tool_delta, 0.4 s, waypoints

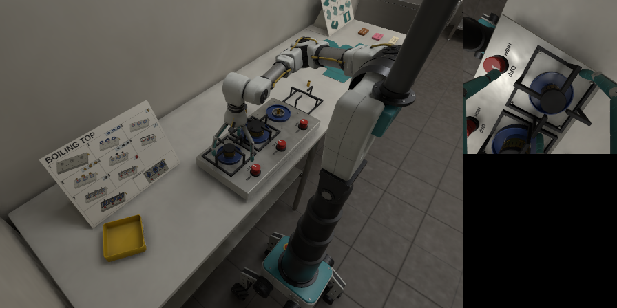R 23 822 788, 0 100 0, -76 0 66, 159, tips 0 -85 199, 74 43 200, -74 43 200. Base. Camera 946, 1 73 68, 100 -1 0

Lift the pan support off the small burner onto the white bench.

R500497506500500500495t500505501i497499500m502499500 B500500500
